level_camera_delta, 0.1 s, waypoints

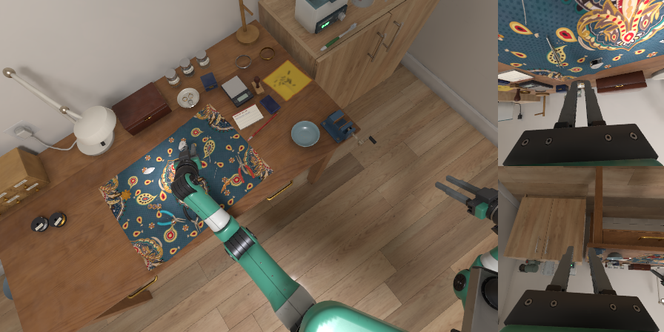R 520 841 203, -37 64 67, -87 0 -49, 29. L -296 862 356, -19 64 74, -97 0 -25, 13. Base. Camera 1697, -9 95 31, 100 10 0

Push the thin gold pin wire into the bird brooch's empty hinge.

R499500499 L499500499500499500500 B476516500
